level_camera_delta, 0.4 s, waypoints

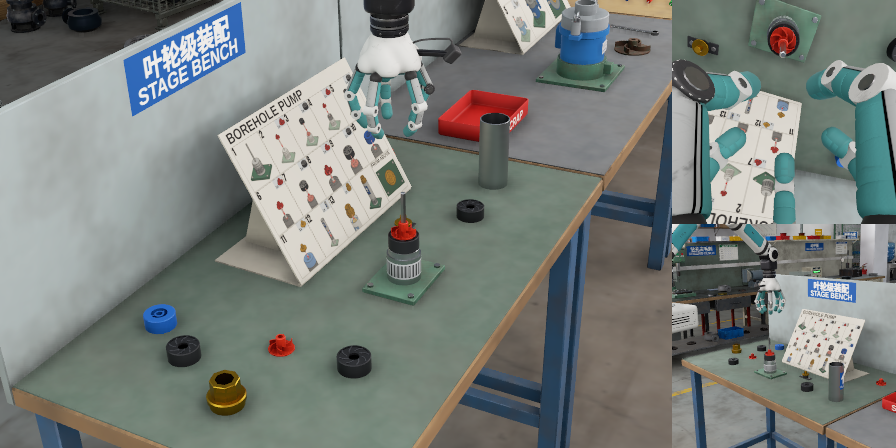R 59 643 1479, -1 100 0, -92 -1 -40, 65, tips 0 -41 147, 38 -13 146, 24 33 147, -23 33 146, -39 -13 146. Base. Camera 951, -2 49 87, 100 5 0

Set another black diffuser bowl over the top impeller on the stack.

R499501501500500500501t500500500i500500500m500500500r500500500l500500500 B564498499
